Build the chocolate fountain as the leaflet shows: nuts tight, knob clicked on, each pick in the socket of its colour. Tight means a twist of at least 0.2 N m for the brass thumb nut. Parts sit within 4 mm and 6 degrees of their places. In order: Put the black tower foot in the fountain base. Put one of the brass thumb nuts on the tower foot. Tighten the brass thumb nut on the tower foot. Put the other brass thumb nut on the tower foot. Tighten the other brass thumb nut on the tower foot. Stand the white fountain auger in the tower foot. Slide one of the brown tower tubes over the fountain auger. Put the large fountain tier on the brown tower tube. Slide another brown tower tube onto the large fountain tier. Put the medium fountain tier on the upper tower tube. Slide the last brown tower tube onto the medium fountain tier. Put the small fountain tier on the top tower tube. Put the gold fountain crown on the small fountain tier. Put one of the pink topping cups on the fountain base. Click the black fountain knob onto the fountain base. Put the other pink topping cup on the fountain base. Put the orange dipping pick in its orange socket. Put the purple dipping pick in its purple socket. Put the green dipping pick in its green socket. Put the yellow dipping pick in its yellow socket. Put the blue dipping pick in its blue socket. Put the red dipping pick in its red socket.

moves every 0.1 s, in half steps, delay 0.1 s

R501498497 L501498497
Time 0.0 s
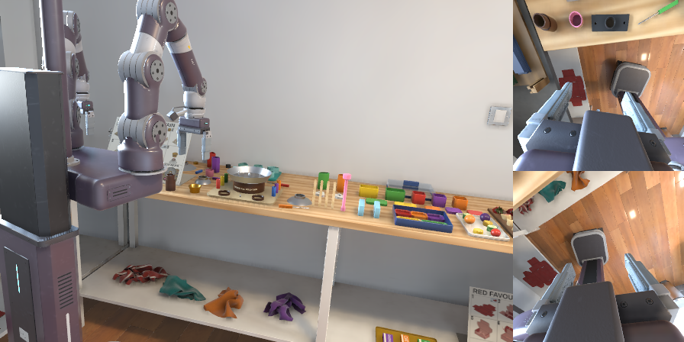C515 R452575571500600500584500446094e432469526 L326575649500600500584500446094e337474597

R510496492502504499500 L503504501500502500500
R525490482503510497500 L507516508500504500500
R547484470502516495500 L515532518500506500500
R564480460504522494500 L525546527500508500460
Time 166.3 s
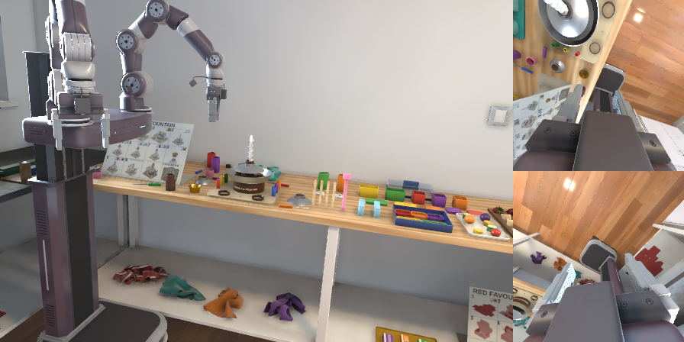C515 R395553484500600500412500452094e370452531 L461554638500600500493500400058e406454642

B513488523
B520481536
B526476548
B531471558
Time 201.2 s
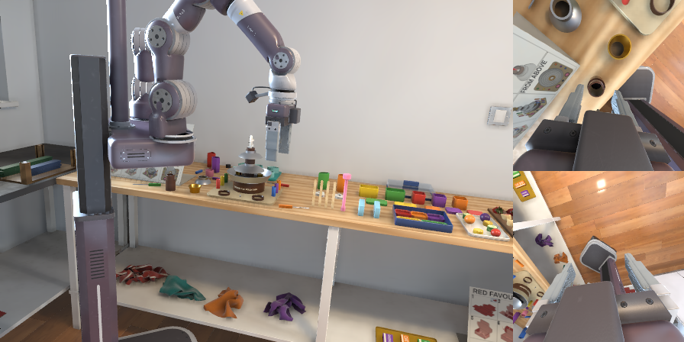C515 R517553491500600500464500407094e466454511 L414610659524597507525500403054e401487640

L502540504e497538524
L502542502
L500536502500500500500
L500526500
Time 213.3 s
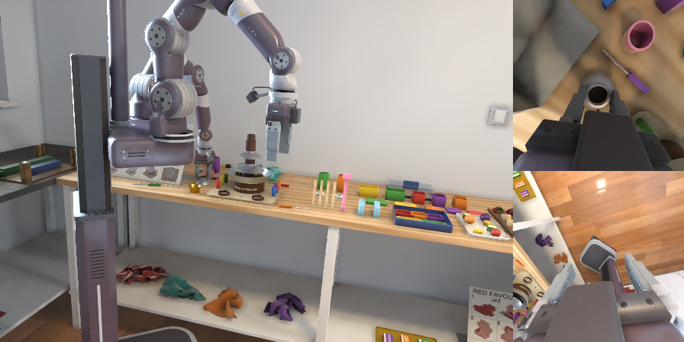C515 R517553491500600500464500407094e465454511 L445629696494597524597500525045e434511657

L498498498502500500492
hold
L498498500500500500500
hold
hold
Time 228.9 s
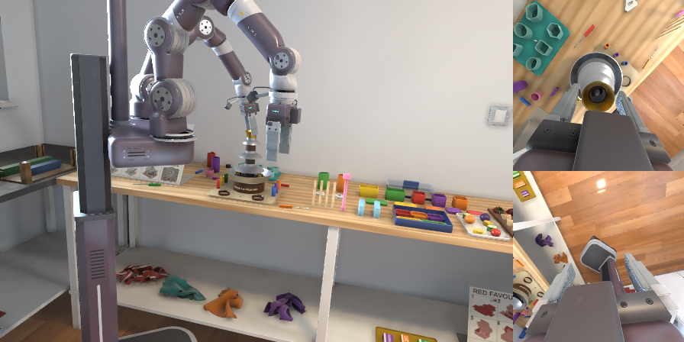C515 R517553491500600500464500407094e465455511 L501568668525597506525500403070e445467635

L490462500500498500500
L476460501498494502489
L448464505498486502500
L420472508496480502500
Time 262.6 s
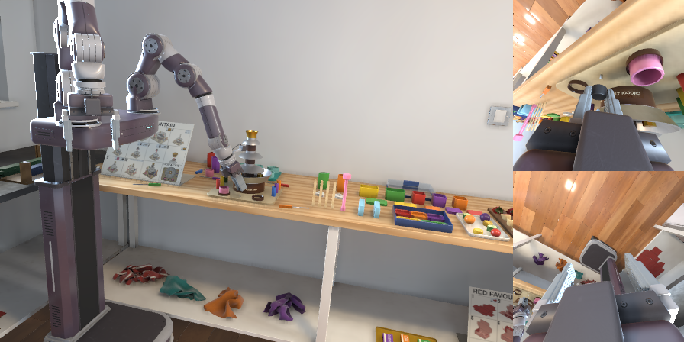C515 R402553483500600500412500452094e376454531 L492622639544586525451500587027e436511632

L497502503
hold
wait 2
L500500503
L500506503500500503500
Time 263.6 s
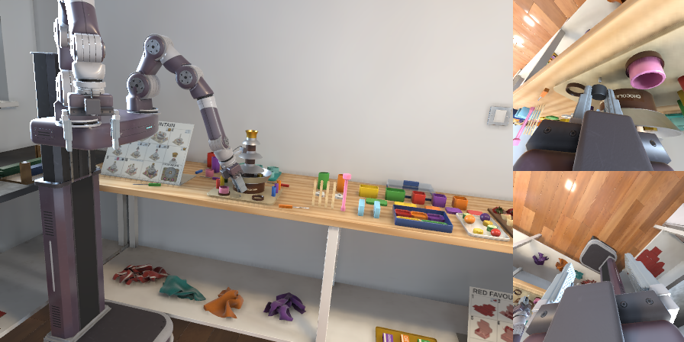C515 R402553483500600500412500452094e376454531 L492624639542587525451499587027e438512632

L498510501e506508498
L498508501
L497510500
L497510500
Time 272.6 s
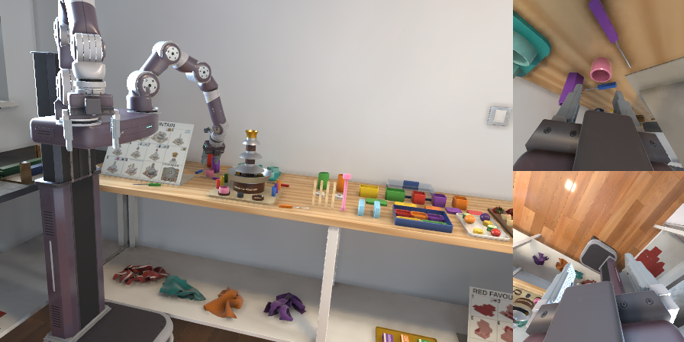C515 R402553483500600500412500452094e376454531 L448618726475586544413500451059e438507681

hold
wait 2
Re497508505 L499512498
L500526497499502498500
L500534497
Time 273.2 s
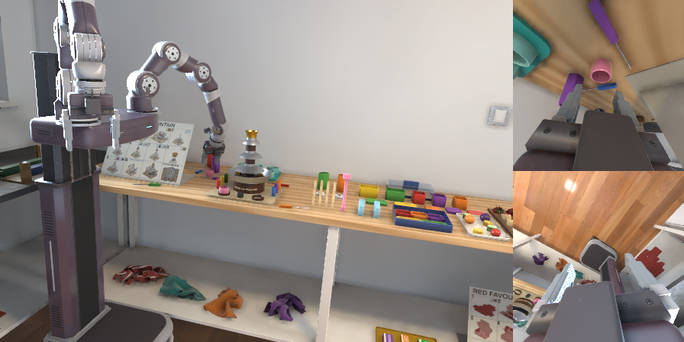C515 R402553483500600500412500452094e376455531 L449620726475586544413500451059e439508681

L500534500
L499532498
L499522498
hold
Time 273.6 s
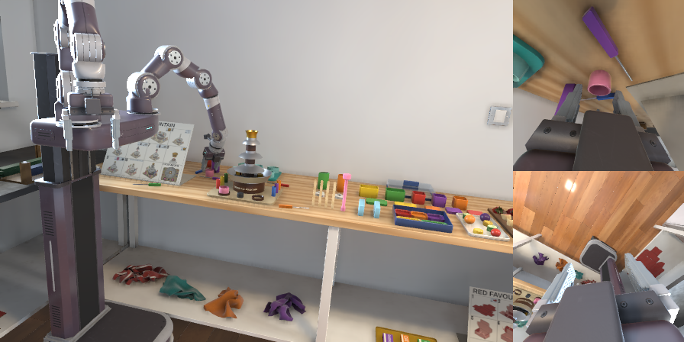C515 R402553483500600500412500452094e376455532 L449627725476586544413500452059e439515682

hold
hold
L500500500500500500479
L500500500
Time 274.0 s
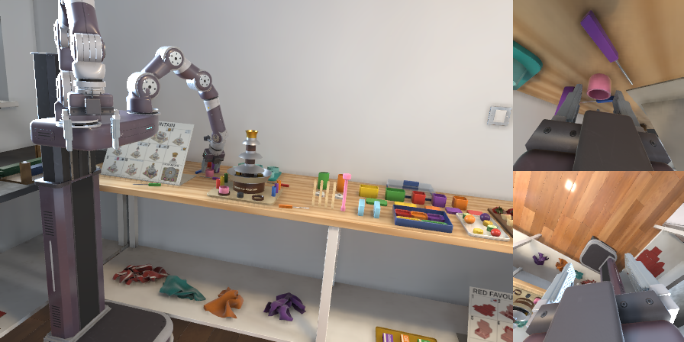C515 R402553483500600500412500452094e376455532 L449628725476587544413500452059e439516682

hold
L497498500
hold
hold
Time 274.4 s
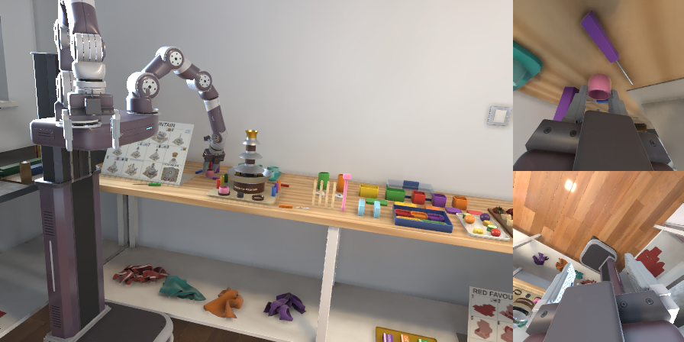C515 R402553483500600500412500452094e376455532 L449628725476587544413500452041e439516682

hold
L499486498
L500476497
L506468495497504500500
L513464487496510501500
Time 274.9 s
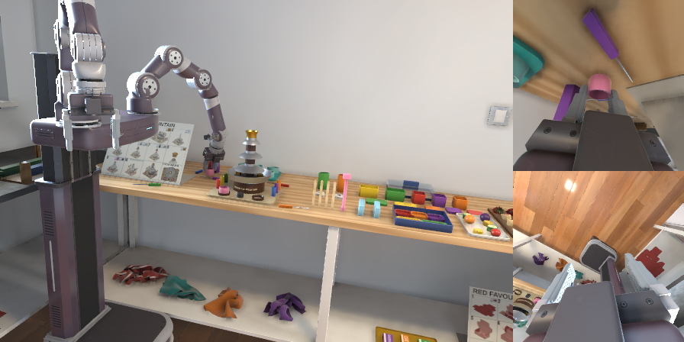C515 R402553483500600500412500452094e376455532 L449627725476587544412500452041e439514681

L529458472494522502500
L540456455491530502500
L543454439490536503500
L542454430488536504500
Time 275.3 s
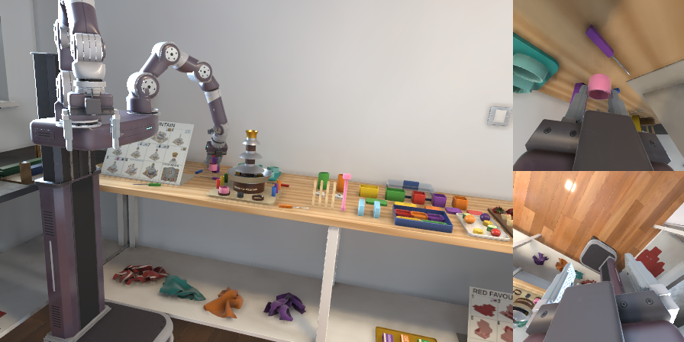C515 R402553483500600500412500452094e376455532 L453619721480588544408498462041e440505677

L538454420488536504500
L535454413488536504500
L527452406488538504500
L523454402490538503500
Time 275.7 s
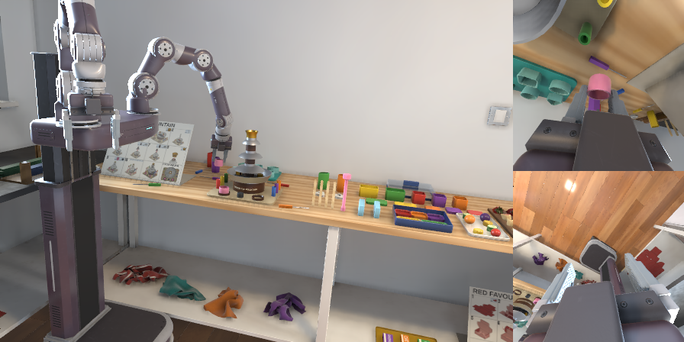C515 R402553483500600500412500452094e376455532 L463609704490591541401493491041e442494667

L520456397490536500500
L520458397490536500500
L522460397492536499500
L528464401493538498500
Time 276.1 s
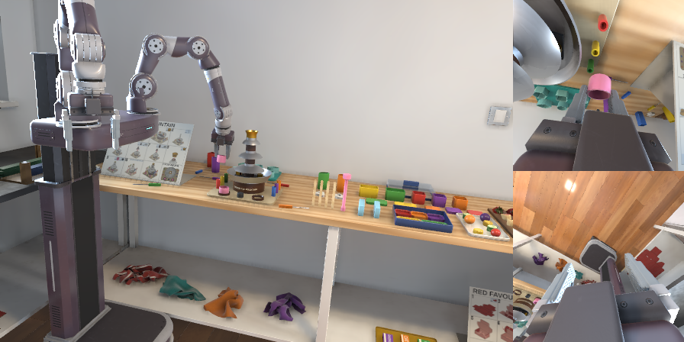C515 R402553483500600500412500452094e376455532 L467600685498593537401492515041e440483655

L536468407493538495500
L543472414495538494500
L554478420498536491500
L567484423501536489500
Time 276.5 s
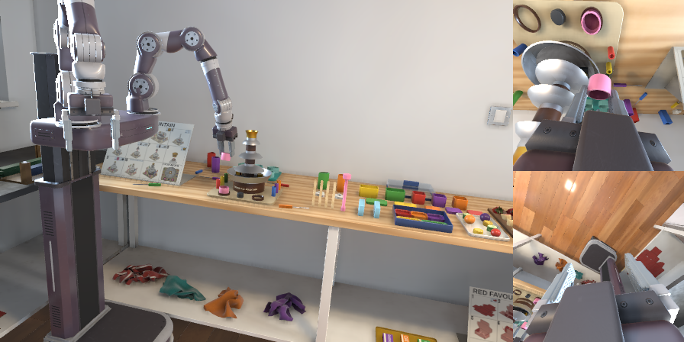C515 R402553483500600500412500452094e376455532 L475592663511594532410496544041e437476644

L577492427504536489500
L586504431506536488500
L589520438506532488500
L590538446508528488500
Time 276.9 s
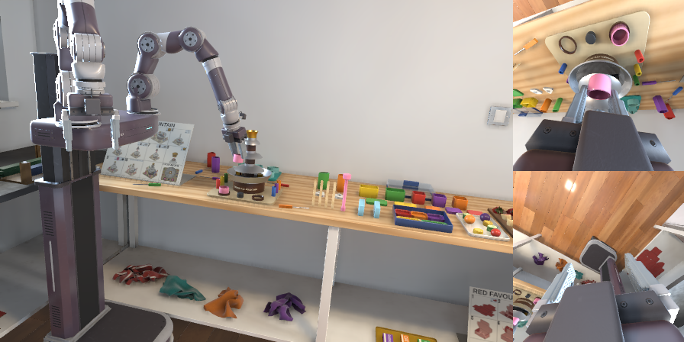C515 R402553483500600500412500452094e376455532 L490591648526592530424500565041e440479635

L580558456510522490500
L568574466508516491500
L546582478504510492500
L528580487502506496500
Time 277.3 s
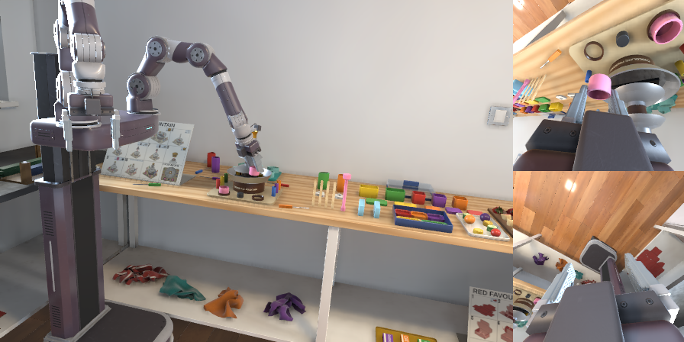C515 R402553483500600500412500452094e376455532 L505600639535588531435499576041e449494629

L513568494
L504554499500502497500
L500536500
L498520501
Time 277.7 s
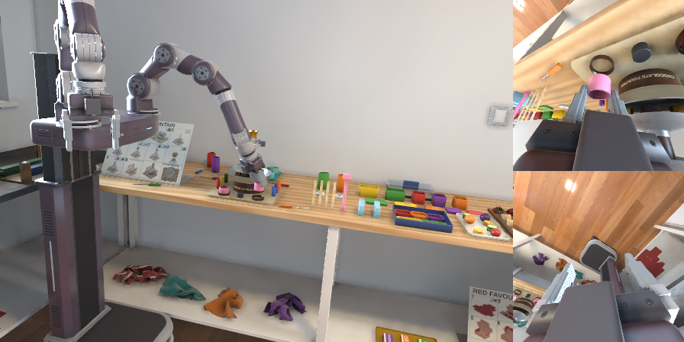C515 R402553483500600500412500452094e375455532 L511616636538587531437499578041e453508627

L498508501
L498502501
hold
hold
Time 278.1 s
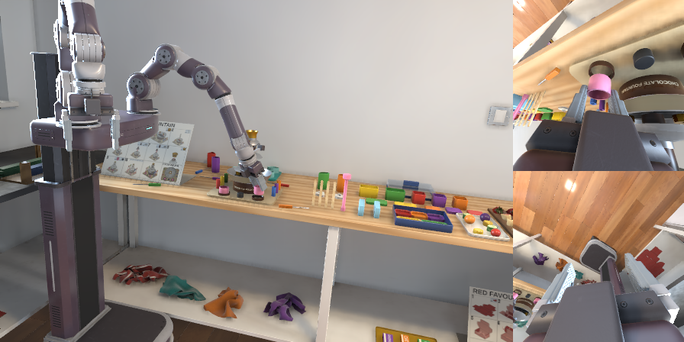C515 R402553483500600500412500452094e375455532 L511620636539587531438500578041e453511627

L497502500
L497506500
L496508498
L494510499
L496510501
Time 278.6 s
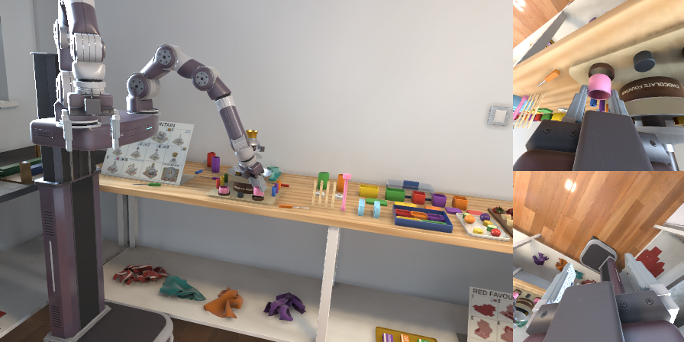C515 R402553483500600500412500452094e376455532 L511621636539587531438500578041e453513627

L497510500
L498508501
L498510501
L498510501
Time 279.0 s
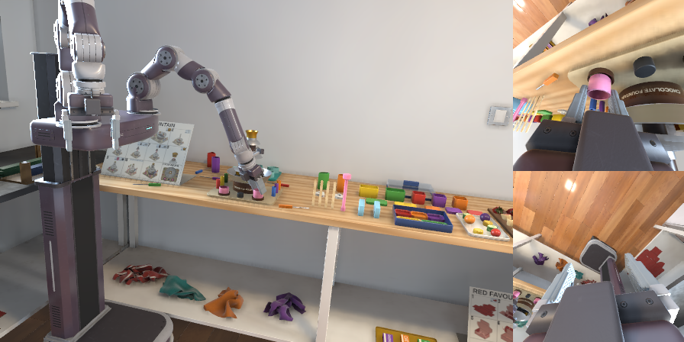C515 R402553483500600500412500452094e376455532 L511623636539587531438500578041e453515627

L498510501
L498510501
L498508501
L498498501
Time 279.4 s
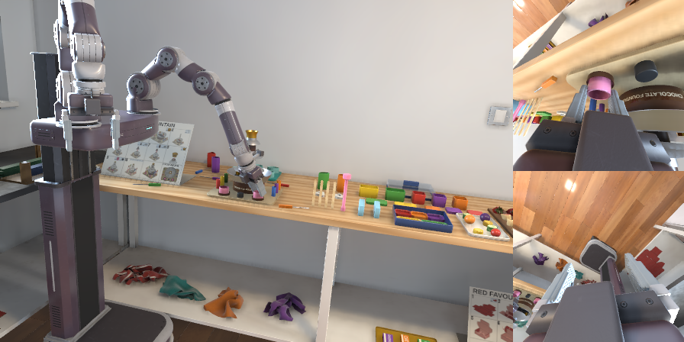C515 R402553483500600500412500452094e376455532 L511625636539586531438500578041e454517627

hold
hold
hold
hold
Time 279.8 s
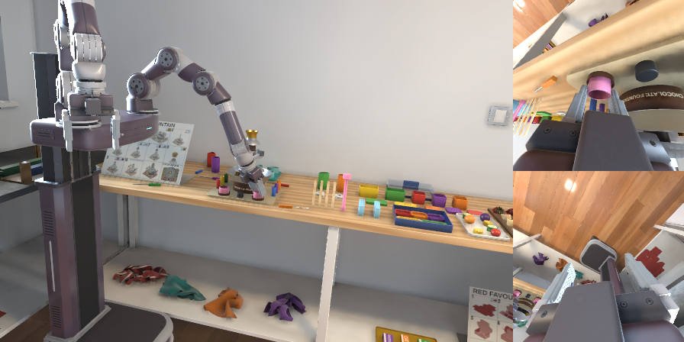C515 R402554483500600500412500452094e376455532 L511625636539587531438500578041e454517627

hold
L497498500500500500512
hold
hold
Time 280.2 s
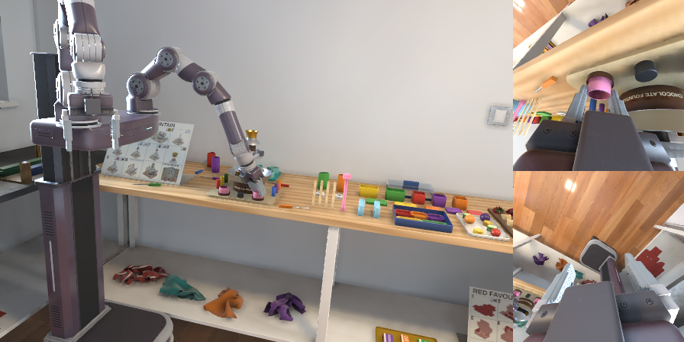C515 R402553483500600500412500452094e375455532 L511625636539587531438500578050e453517627

hold
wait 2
L498488501
L498476501
L503460500500508497500
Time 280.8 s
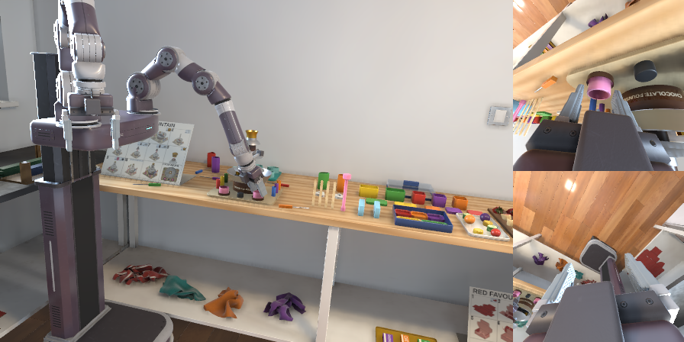C515 R402553483500600500412500452094e376455532 L511625636539587531438500578053e453516627

L509450495502518496500
L524452488502526496500
L538464480502530496477
L551480474501534494500
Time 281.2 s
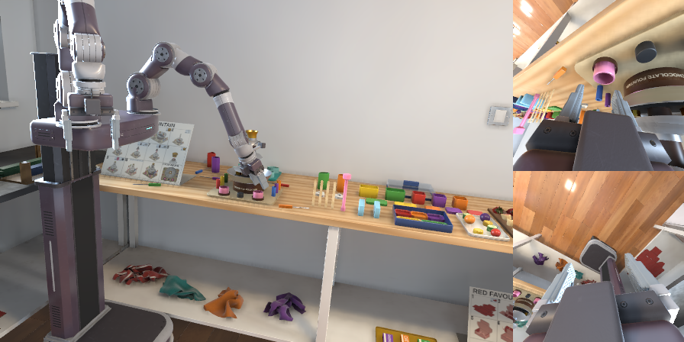C515 R402553483500600500412500452094e376455532 L513616634544585527447500585053e451509628

L557494472502536493500
L556504470502536493500
L556508470501536492500
L553514470501536492500
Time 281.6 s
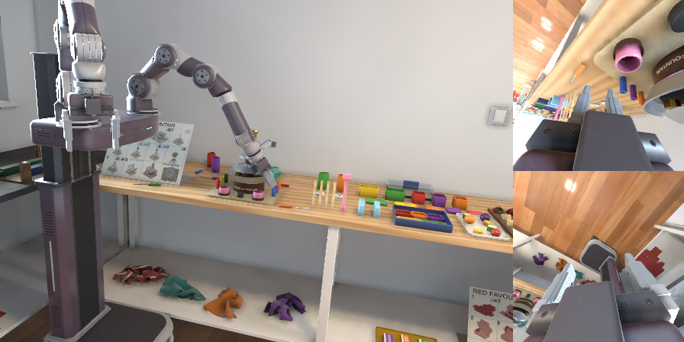C515 R402553483500600500412500452094e376455532 L525614628553583516470501595030e453511628

L553520470501534492500
L545524474501532494500
L536524478501528494500
L524524486501522494500
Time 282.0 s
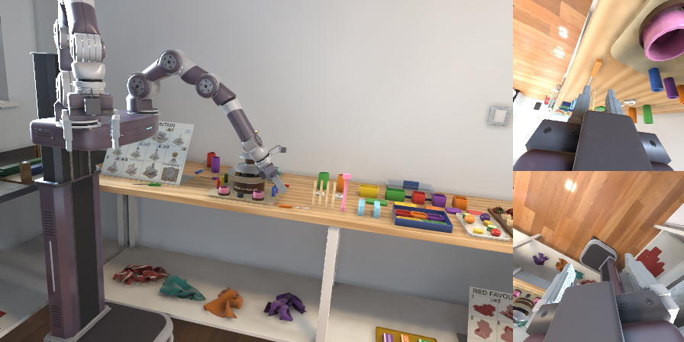C515 R402553483500600500412500452094e375455532 L536618622559580503494500600030e457520629

L512522493499516496500
L503518497
L500514500
hold
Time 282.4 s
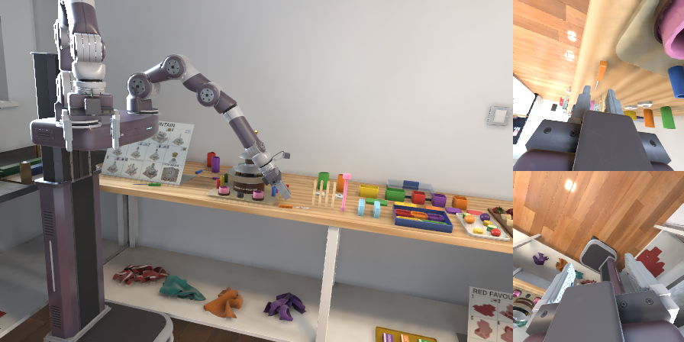C515 R402553483500600500412500452094e375455532 L539623620561579496506500600030e457528631

hold
hold
hold
L498510501
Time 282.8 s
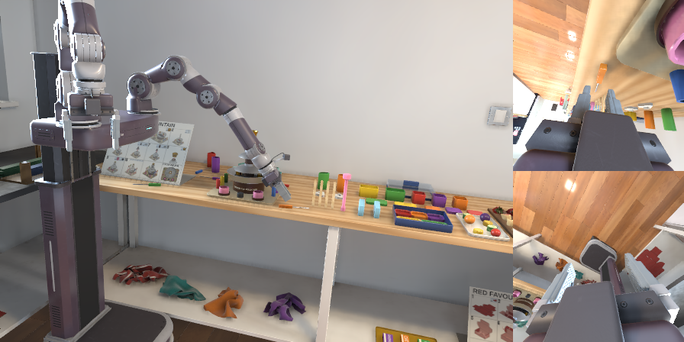C515 R402553483500600500412500452094e375455532 L540624620561579496506500600030e457529631

L497522500502500499500
L497528500
L497526500
L498522501
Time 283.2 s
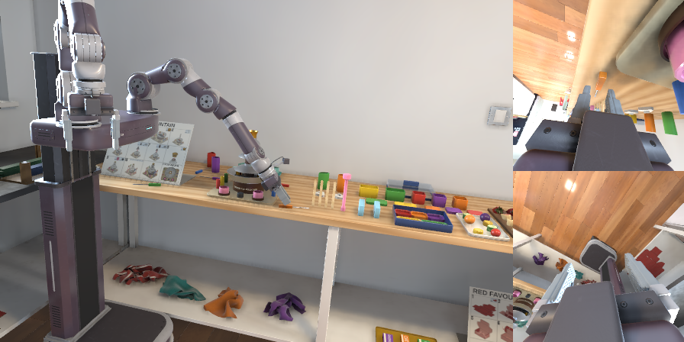C515 R402553483500600500412500452094e375455532 L540629619562579497506500600030e456533631

L498516501
hold
hold
hold
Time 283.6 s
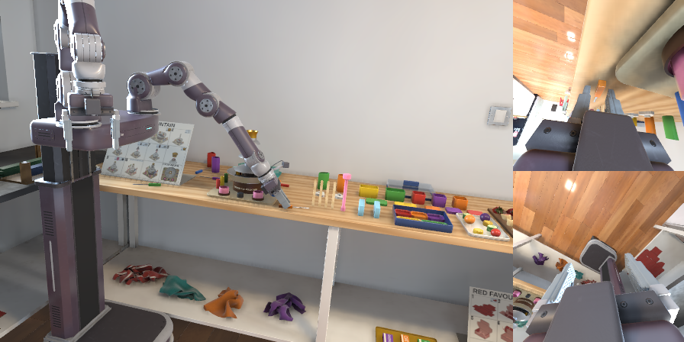C515 R402553483500600500412500452094e375455532 L540632619562579497506500600030e456537631

L498498501500502500478
hold
hold
hold
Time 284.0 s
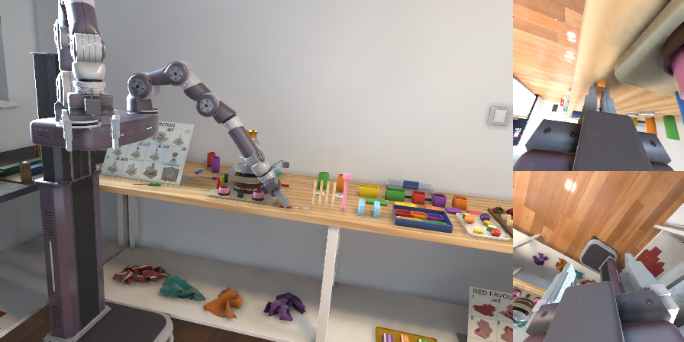C515 R402553483500600500412500452094e375455532 L540632620562579496507499600011e456537631

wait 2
L498488501
L498474501502500499500
L498456501510504497500
L500448503519510495500
L499444506527514496500
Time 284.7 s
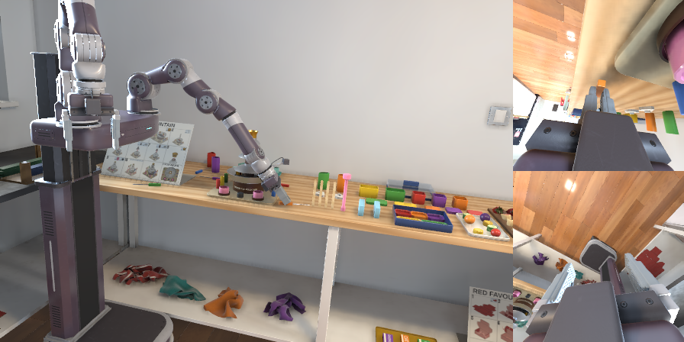C515 R402553483500600500412500452094e375455532 L540627620562578498508497600011e456533630

L499446508533516496500
L500446510536518497500
L500446510536518497500
L498446514537516498500
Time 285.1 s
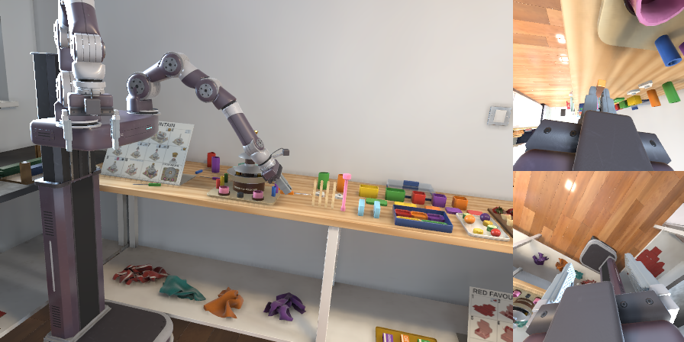C515 R402553483500600500412500452094e375455532 L540616621565576508519474595011e457521627

L497446515537514501500
L498446517537514504500
L498448517538514505500
L498450520538514508500
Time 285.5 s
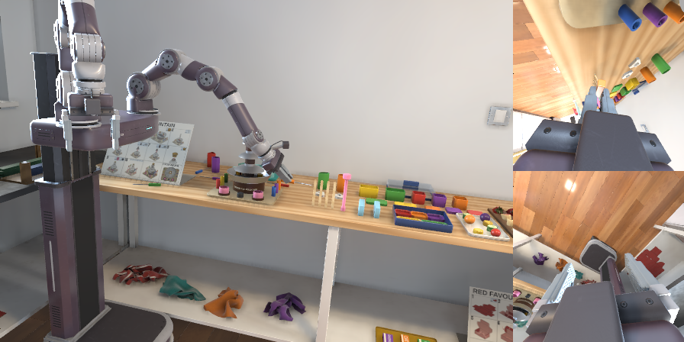C515 R402553483500600500412500452094e375455532 L540605624567572520529451582011e458511624

L496450521536514510500
L496450524536514510500
L496450527536514512500
L495452529535512515500
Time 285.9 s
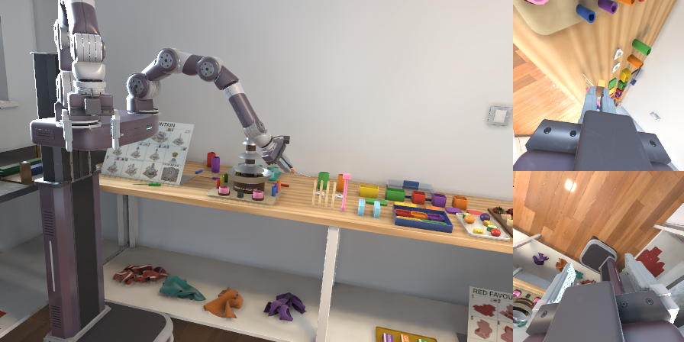C515 R402553483500600500412500452094e375455532 L539596627565570530539435565011e458502623

L495456532535512515500
L495458535534512516500
L493460539534510519500
L493464542533510522500
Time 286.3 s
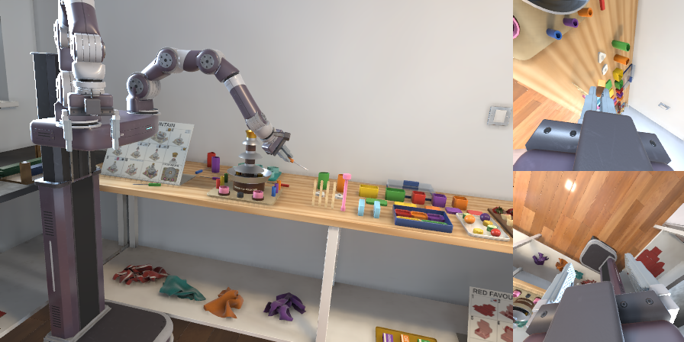C515 R402553483500600500412500452094e375455532 L539585634561567543554426540011e458496623

L492468545532510523500
L492474548530510525500
L492480550529512526500
L491488553529512526500
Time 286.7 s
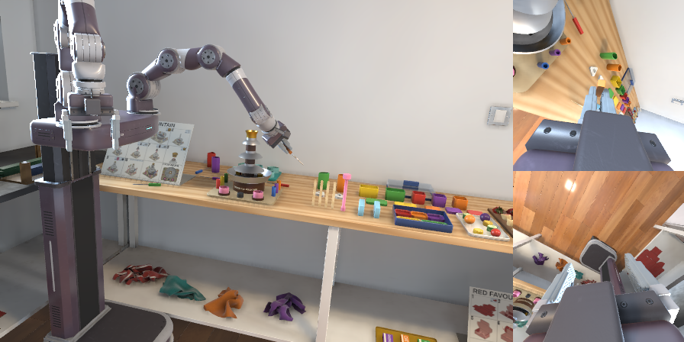C515 R402553483500600500412500452094e375455532 L537579643553565554568429518011e459493625

L490494552527510527500
L490504552525510528500
L492510550524510530500
L492518548522510531500
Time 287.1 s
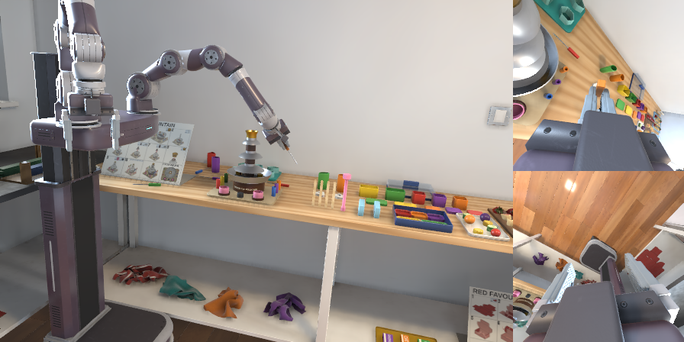C515 R402553483500600500412500452094e375455532 L536578652546564561580441501011e461493628

L491522546522510531500
L491526540521510532500
L489530537519510533500
L492532535518510535500
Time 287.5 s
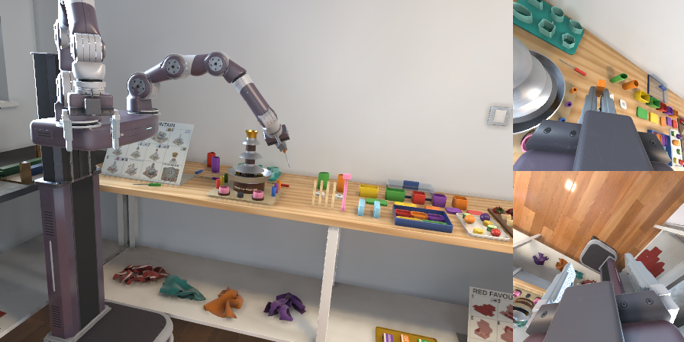C515 R402553483500600500412500452094e375455532 L534583663535563569592464485011e464499631

L491534530515510534500
L492536525514508533500
L492536519511508530500
L496528511507506518500
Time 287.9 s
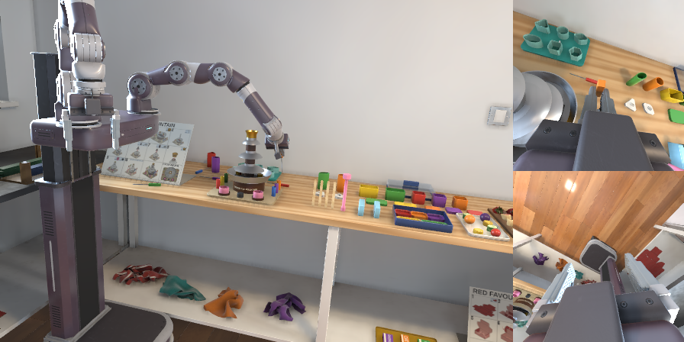C515 R402553483500600500412500452094e375455532 L533590670524562574597491476011e468509633

L497518505502502506500
hold
L497500500500500500500
hold
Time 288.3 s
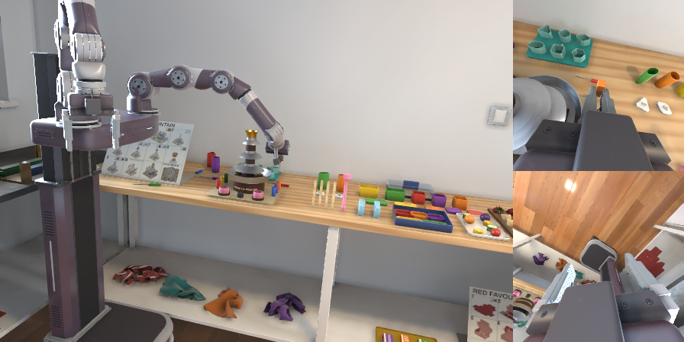C515 R402553483500600500412500452094e375455532 L533595671521562576597500474011e469514633

hold
L502504499
L503510497503500500500
L502516499
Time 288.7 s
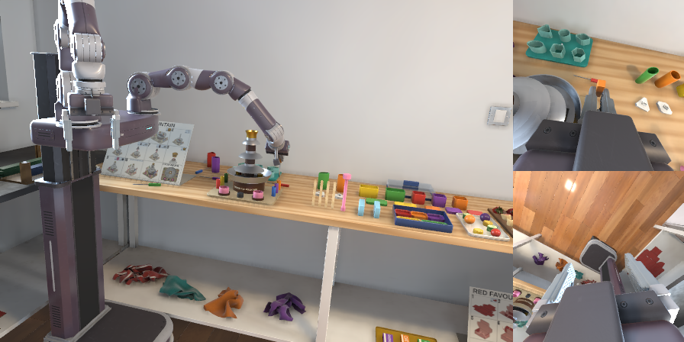C515 R402553483500600500412500452094e375455532 L533596671521562576597500474011e469515633

L500522500
L498526501
L496530501
L498534501
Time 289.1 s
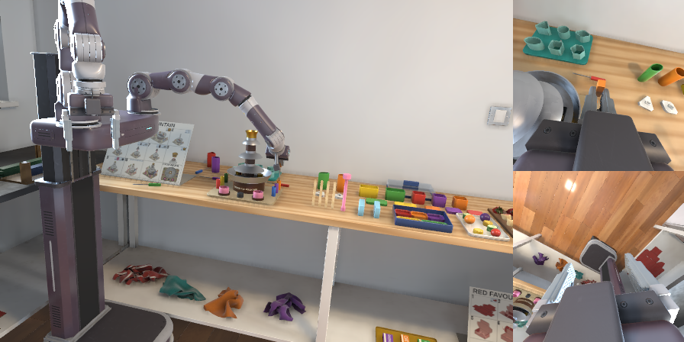C515 R402553483500600500412500452094e375455532 L533601671520561577597501474011e469521633

L498540501
L498534501
L497524500
L497512500
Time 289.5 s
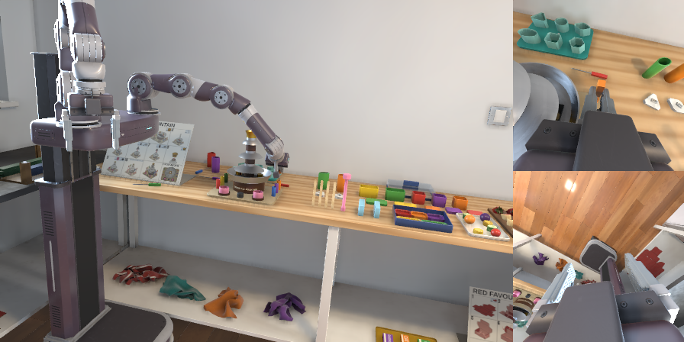C515 R402553483500600500412500452094e375455532 L533609671520561577597501474011e469529633

hold
hold
hold
L498502501500500500513
hold
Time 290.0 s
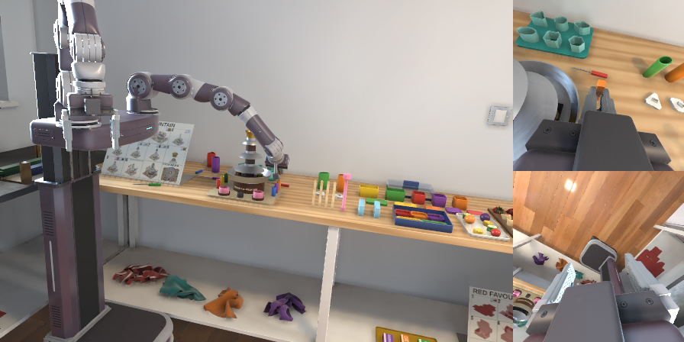C515 R402553483500600500412500452094e375455532 L533609670521561577597500474011e469530633

hold
L498496501
hold
hold
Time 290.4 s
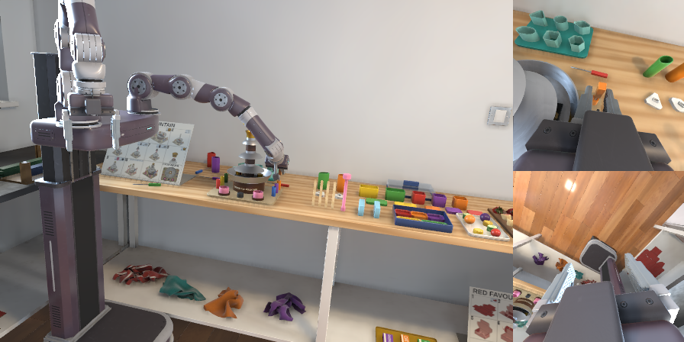C515 R402553483500600500412500452094e375455532 L533610670521561577597500474024e469531633

hold
hold
L497492493
L492482481500502500500
L488466463502508499500
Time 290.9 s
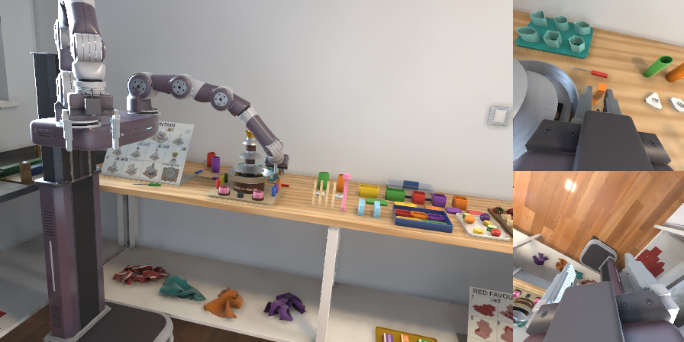C515 R402553483500600500412500452094e375455532 L533609670521561577597500474024e469530632

L484452446502514496506
L478440431503524495500
L467432424505532496500
L454430424504536499500
